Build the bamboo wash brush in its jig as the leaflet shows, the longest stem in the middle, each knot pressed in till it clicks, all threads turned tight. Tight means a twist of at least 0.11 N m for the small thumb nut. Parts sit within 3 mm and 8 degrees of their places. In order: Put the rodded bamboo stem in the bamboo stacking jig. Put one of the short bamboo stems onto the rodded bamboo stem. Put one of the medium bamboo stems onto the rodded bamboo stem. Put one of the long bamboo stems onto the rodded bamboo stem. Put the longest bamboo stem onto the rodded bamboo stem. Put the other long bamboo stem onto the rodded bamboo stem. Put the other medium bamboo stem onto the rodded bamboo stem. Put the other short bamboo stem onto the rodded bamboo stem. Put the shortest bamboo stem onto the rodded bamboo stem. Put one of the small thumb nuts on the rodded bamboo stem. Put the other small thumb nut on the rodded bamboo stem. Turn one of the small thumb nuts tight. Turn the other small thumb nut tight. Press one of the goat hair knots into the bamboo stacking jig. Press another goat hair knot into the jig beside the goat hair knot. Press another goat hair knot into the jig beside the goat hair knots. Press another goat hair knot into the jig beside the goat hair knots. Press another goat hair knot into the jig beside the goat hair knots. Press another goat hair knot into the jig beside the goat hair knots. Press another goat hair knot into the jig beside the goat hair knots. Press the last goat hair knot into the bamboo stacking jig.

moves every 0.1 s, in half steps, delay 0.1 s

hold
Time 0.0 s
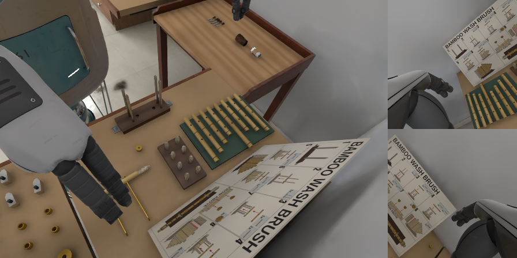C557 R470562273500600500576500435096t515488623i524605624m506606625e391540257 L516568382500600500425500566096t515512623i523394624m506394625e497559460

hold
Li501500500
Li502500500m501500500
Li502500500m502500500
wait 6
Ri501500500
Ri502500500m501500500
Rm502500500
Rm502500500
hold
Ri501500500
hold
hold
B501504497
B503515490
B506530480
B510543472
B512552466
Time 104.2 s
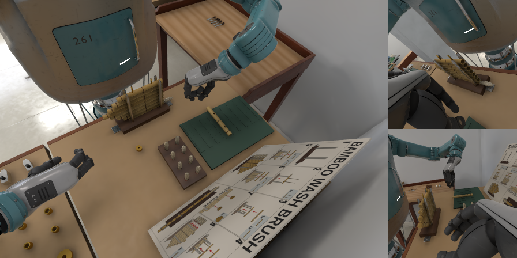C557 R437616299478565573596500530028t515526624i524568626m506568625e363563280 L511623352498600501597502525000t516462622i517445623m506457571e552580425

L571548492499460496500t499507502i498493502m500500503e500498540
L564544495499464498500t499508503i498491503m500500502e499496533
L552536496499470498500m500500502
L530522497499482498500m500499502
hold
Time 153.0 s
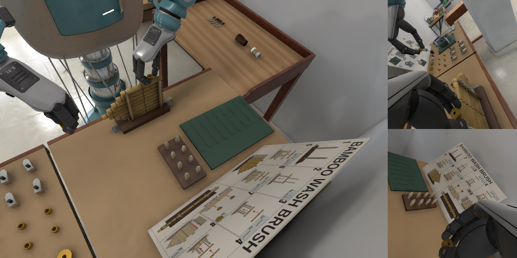C557 R440594309500600500592500461010t515533624i524557626m505558626e345551314 L474610361500600501548499588017t516470624i524438625m506437625e533534430

L500500497497412500500
L500500497499400498500
L499498496499390498500
R500500500 L499498498497386500500e450536417
L499500498499386498500t500496500i500502501m500505500e439522408
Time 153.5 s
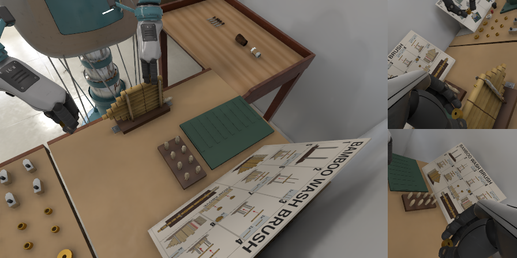C557 R440594309500600500592500461010t515533624i524557626m505558626e345551314 L474609361499600500458500591017t516470624i524438625m506437625e527550420

L499502498502386499500t500495500i500503501e428522411
L497502500500404497500i500504500m500505500
L498502501500448497500t500498499i500501499m500501499
L500502503502500499500t501494498i500501499m500503498e496494495
L501502502502558499500t502490497i499503499m499505497e534468529
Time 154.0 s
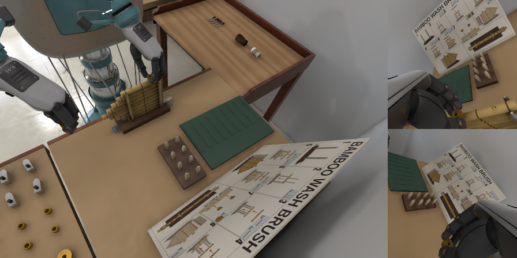C557 R440594309500600500592500461010t515533624i524557626m505558626e345551314 L474610361500600499414500551012t515467624i524440625m507440625e517554407

L501502502502596499500t501493498i499502499m499504498
L501500502502612499500i499503499e566456578
L501500502502614499500t499493498i499504499m500504499
L501500502503614500500t499492498e550456580
L501502502501610502500
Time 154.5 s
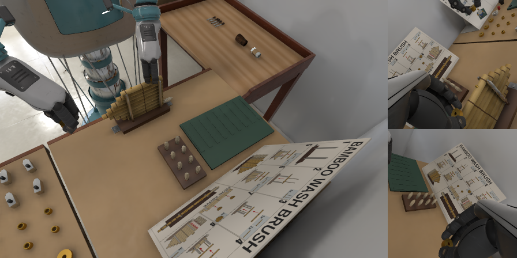C557 R440594309500600500592500461010t515533624i524557626m505558626e345551314 L474610361501600500493500600010t517466624i523440625m506441625e531543426

L501502502501596502500m500504498e518450537
L501502502501582502500
L503502500501572502500
L502500499501564502500
L503500498500556500500e494492489
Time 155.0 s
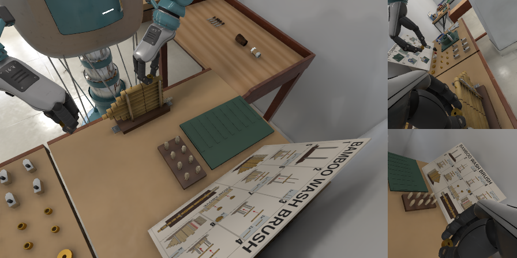C557 R440594309500600500592500461010t515533624i524557626m505558626e345551314 L474610361501600501563499578010t517465624i523440625m506441625e531529428

L502500496498552501500
L500500500500558500500
L500500500500574500500t498492497
L500500500501588502500
L499500498501600502500
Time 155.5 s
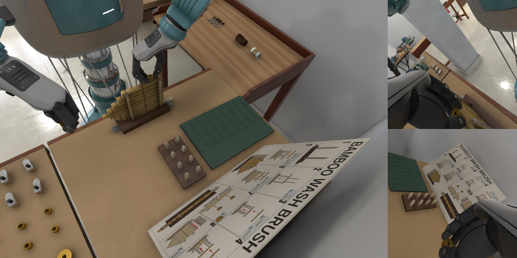C557 R440594309500600500592500461010t515533624i524557626m505558626e345551314 L475610361500600500596500527010t516465624i523440625m506441625e531542424

L499500498500608500500e452524426
L499500498499612498500
L499500498499614498500e432504419
L499500498500614497500
L499500498500614497500e424494429
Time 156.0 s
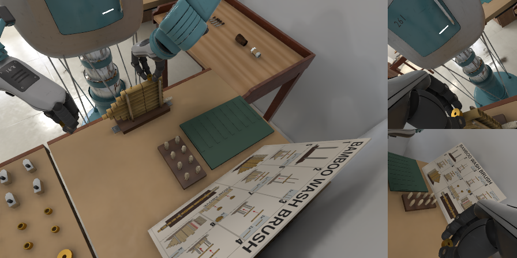C557 R440594309500600500592500461010t515533624i524557626m505558626e345551314 L474610361499600499573500432010t516466624i523440625m506441625e515546404

L499500498500614497500
L499500498499612496500e438486454
L500500500499580496500
L500498500499536496500
hold
